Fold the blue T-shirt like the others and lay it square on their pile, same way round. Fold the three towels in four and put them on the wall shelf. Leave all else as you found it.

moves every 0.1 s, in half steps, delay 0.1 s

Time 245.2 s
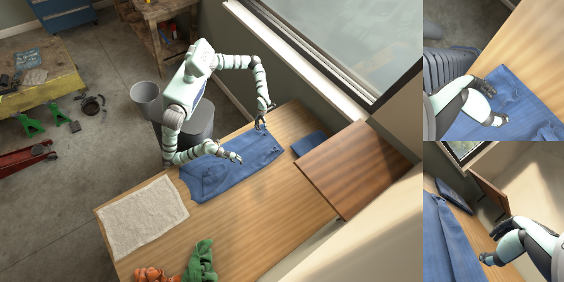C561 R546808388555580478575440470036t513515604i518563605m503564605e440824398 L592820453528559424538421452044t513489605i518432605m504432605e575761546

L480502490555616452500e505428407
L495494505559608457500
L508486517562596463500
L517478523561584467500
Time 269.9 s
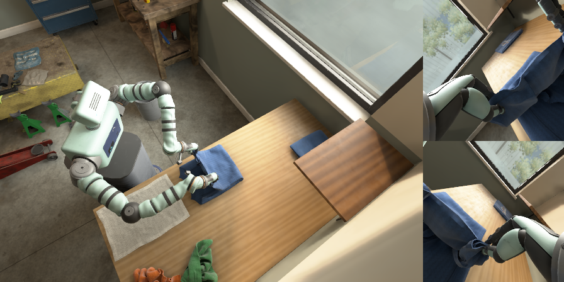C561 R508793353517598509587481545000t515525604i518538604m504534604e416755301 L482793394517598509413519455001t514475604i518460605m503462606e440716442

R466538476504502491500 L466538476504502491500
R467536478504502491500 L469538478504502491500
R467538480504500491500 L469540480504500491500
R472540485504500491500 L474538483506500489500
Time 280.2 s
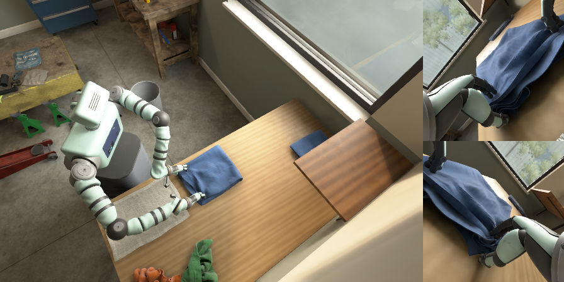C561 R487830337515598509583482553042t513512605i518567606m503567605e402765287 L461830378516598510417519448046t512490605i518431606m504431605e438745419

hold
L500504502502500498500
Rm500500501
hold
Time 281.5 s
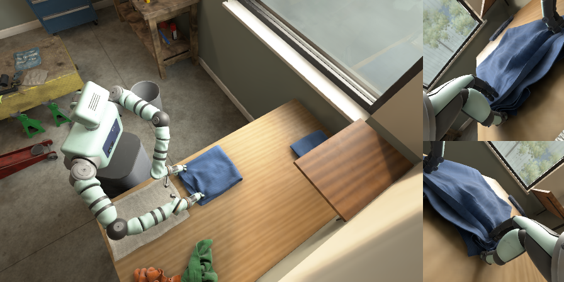C561 R487830337515598509583482553029t513518605i518560606m503558606e402765287 L461830378516598510417519448032t512486604i518441606m504440606e438745419

Rt500505500i500492499m500493499 Lt500495500i500507499m500506499
Rm500494500 Lt500495500i500507499m500506499
Rt500505500i500494500m500494500 Lt500495500i500507500m500506500
Rt500505500i500494500m500494500 Lt500495500i500505500m500505500
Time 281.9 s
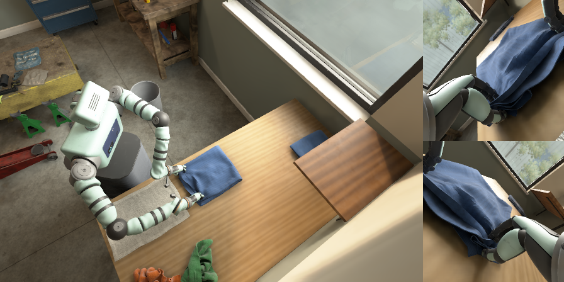C561 R487830337516598510583482553018t513523605i518554606m503552606e402765287 L461830378516598510417519448022t513482604i518449605m504446605e438745419

Rt500505500i500494500m500493500 Lt500495500i500506500m500505500
R496504501t500506500i500492499m500493499 Lt500494500i500507499m500506500
Rt500506500i500492499m500497499 Lt500494500i500507499m500506500
Rt500507499i500492499 Lt500493499i500508498m500501499
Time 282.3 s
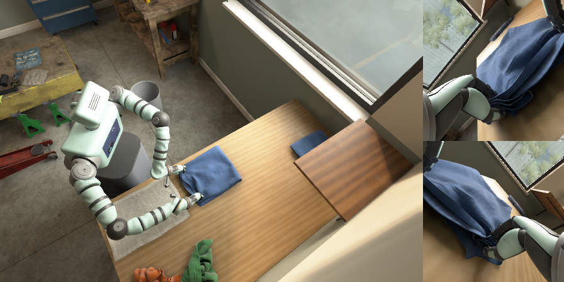C561 R487830337516598510583482553009t513527605i518550606m503547607e402765287 L462830378517598510417520448013t513478605i518453606m504450606e438745419

Rt500508499i500497499 Lt500492499
Rt500509499
Rt501512496i499489496m501495498 Lt500494500i499501500
Rt503527487i498477491m501489495 Lt500494500
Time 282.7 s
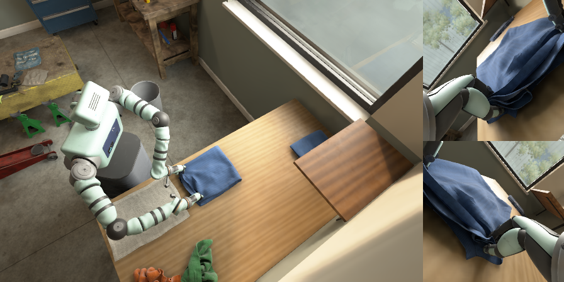C561 R487830337516598510583482553006t513530606i518549607m503547606e402765287 L461830378517598510417520448006t512473605i519457606m504451605e438745419

Rt505539474i497468483m501483491 Lt502483494i498512495m500505498
Rt506542471i497468481m501483490 Lt504468483i497524487m500512495
Lt507458472i495531480m501517492
hold
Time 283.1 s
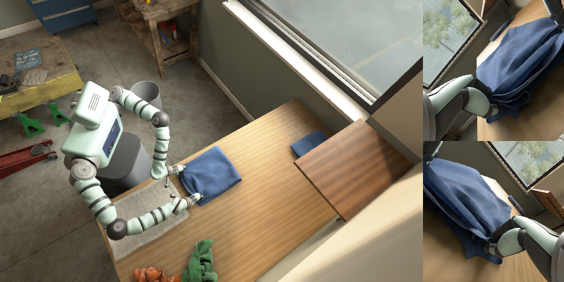C561 R487830337516598510583482553001t513531605i518545606m504545605e402765287 L461830378517598510417520448002t513470605i518458605m503452604e438745419

Ri497469481 Lt507461474m502511494
hold
Lt508461474i494530480m503510495
Rm501483491
hold
Lt508461474m503511494
Rt506543471m501483490
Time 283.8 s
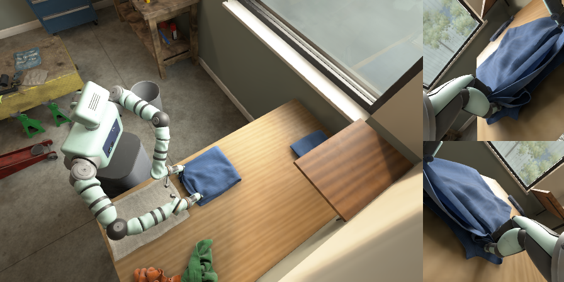C561 R487830337516598510583482553001t513531605i518544606m504545606e402765287 L461830378517598510417520448000t511467604i519459605m502457603e438745419

hold
R496502503 L498500502
R498494502i497469481 L499492504
R501486504 L501482504498500502500m502512494
R501480506 L503478504
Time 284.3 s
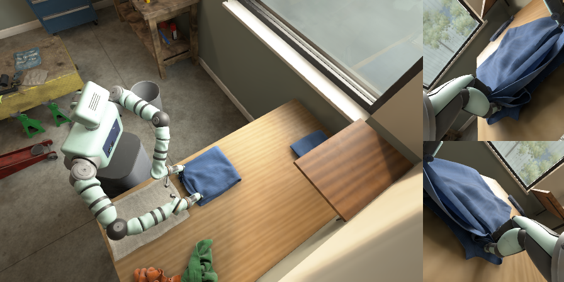C561 R487829337515598509583482553001t513531605i518544606m503545606e402764287 L461830378517598510417520448000t511467604i519459605m502457603e438745419

R499476506t507544470 L503476505
R499474504 L501474506m500512493
R501474504 L501474504
R501476506 L501476504498500502500e506492511
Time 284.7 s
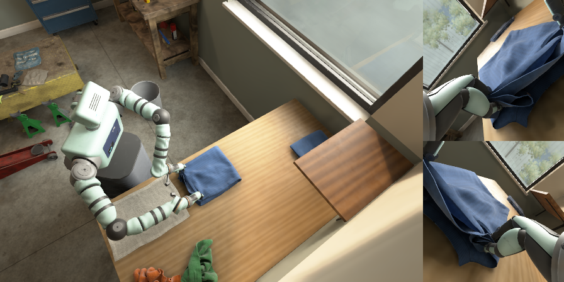C561 R488825338515598509583482553000t513531605i518544606m503544606e402762287 L462825379516598510417518448000t512467604i519459605m505457604e439741421

R501478506 L501478504e507494513
L501488504
L501494504
R496498503
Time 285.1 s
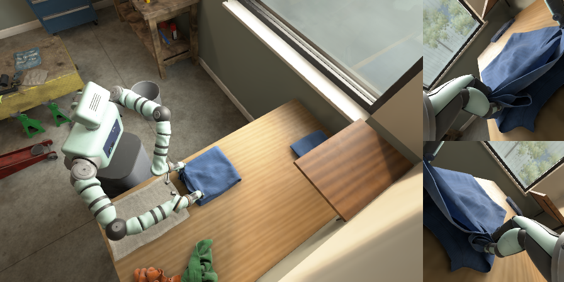C561 R489821338515598509583482553000t513531605i518544606m503545606e402760287 L463821379515599509417517448000t512467604i519459605m504457604e439738423

hold
hold
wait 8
R499506504506500491500 L501506504506500491500
R501516506512500481500 L503518505512500481500
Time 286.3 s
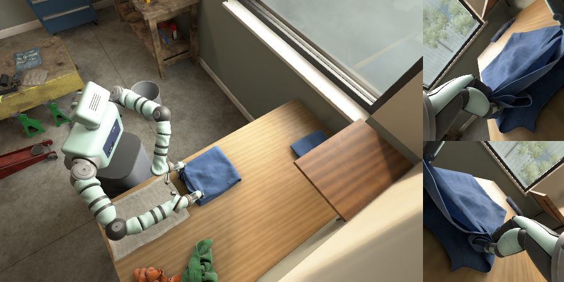C561 R489821338515598509583482553000t513531605i518544606m503545606e402760287 L463821379515599509417517448000t512467604i519459605m504457604e440738423

R503520504514500477500 L503522504516498476500
R503518505514500479500 L503518504514500477500t508460473
R501510506509500486500 L501510504507500486500
hold
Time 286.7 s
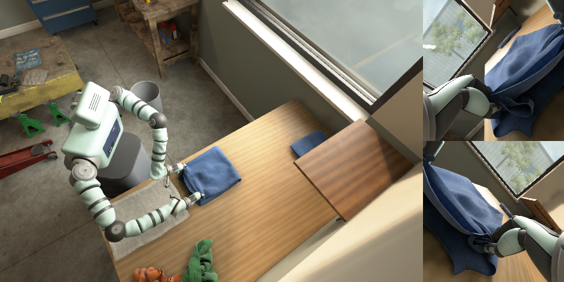C561 R490826339530594519579465550000t513531605i518544606m503545606e399768285 L465826380530594519421535450000t512467604i519459605m504457604e435743414

R497498505
hold
hold
hold
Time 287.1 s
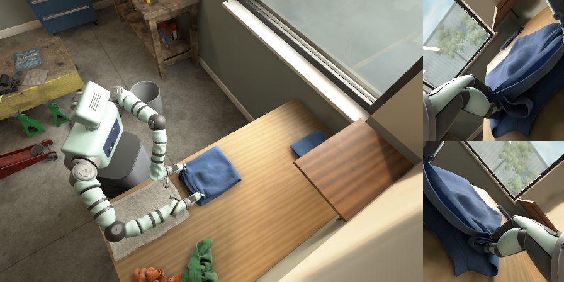C561 R490826339532593520578462550000t513531605i518544606m502545606e398769285 L465826380531593520422537450000t512467604i519459605m504457604e434743413

R495496503t506540475i497473483m502486491 L496496501t507464478i495526483m500509494
R494496501t502519491i499492495m501501497 L496496501502500498500t503485493i498507496m500495500
R494496501t500487500i500518501m501518500 L494496501t501515501i500482501m501481502
R492496502502500498500t499473500i500528500m501527500 L494496499t502529501i500469500m501475502e502510502
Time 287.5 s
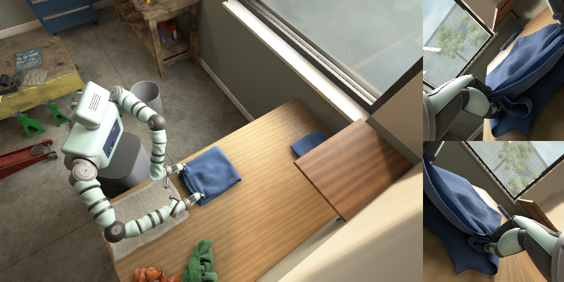C561 R490826338532593520578462550002t513532605i518545606m503547605e398769285 L464826380532592521422538450000t511466603i518457605m502454604e433743413

R492496502t500469500i500531499m501526500 L494496499t503533501i499469499m502478501
R492494502t500479499i500518498m500515499 L496496499500500498500t501521500m501484500
Rt500493499i500506499 L494496499t500507499i499493499
R492494502500500498500m500501500 L494496499502500498500m500496500e500510500
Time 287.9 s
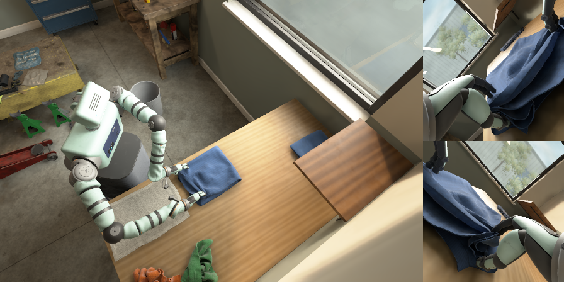C561 R489826338533592521578461549055t513506605i518574605m504573605e397769284 L464826379533592520422539450054t513495605i518427605m504430605e434744413

R492494502 L494496499t500499500e503512504
R492496502502500498500 L494496499e503510504
R492496502 L494496501e502508502
R492496502 L494496501e500506498
